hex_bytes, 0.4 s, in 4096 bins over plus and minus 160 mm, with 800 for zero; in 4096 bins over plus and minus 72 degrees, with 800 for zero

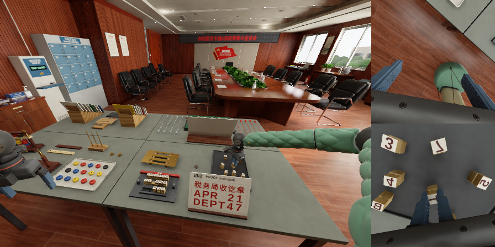R 345 690 665, 0 100 0, -36 0 93, 15. L -564 442 298, 0 100 0, 96 0 28, 110. Camera 735, 0 48 88, 100 0 0

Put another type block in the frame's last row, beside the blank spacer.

86E80558480180180EFF97FB8057FB800800800000
